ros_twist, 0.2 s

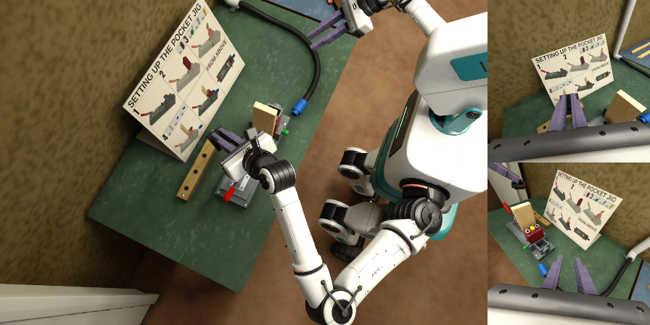R 458 -165 1054, 58 41 -70, 57 -82 0, 29. L 575 238 1092, 72 -35 -60, -45 -90 0, 11. Base. Camera 360 568 2015, 13 -29 -95, -91 -40 0

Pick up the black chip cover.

right_twist: {linear: {x: 0.000, y: 0.000, z: 0.000}, angular: {x: 0.00, y: 0.00, z: 0.00}}
right_gripper: {position: 0.029}
left_twist: {linear: {x: -0.057, y: -0.202, z: 0.112}, angular: {x: 0.03, y: 0.00, z: 0.30}}
left_gripper: {position: 0.000}
cmd_vel: {linear: {x: 0.000, y: 0.000}, angular: {z: 0.00}}
